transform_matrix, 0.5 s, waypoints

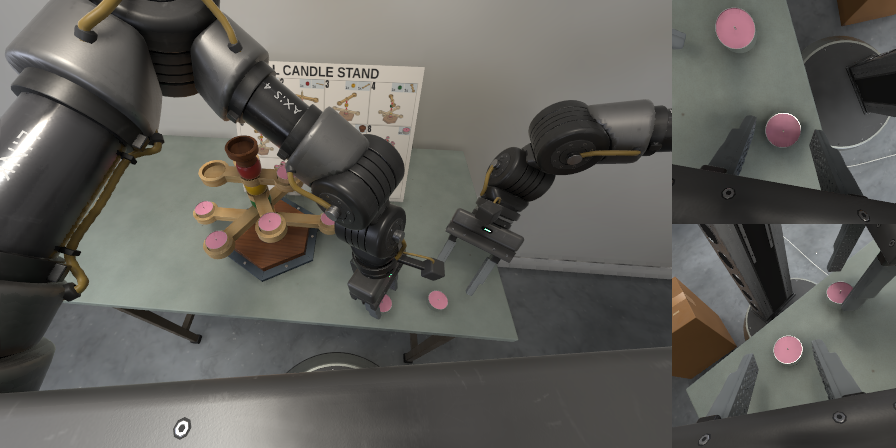R 301 -236 810, -55 43 -71, 62 79 0, 56. L 281 -105 780, -16 -21 -96, -79 62 0, 56. Base. Head -4 55. Camera 122 -5 1268, 57 -3 -82, -6 -100 0
right matrix: -0.560 0.616 -0.554 0.301 0.437 0.788 0.435 -0.236 0.704 0.002 -0.710 0.810; gripper: 0.056
left matrix: -0.594 -0.788 -0.162 0.281 -0.760 0.616 -0.207 -0.105 0.262 0.000 -0.965 0.780; gripper: 0.056
base: 0.000 0.000 0.000
head: -0.061 0.967

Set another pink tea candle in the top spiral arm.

left matrix: -0.594 -0.788 -0.160 0.280 -0.761 0.615 -0.207 -0.107 0.262 -0.001 -0.965 0.764; gripper: 0.016
head: -0.058 0.966
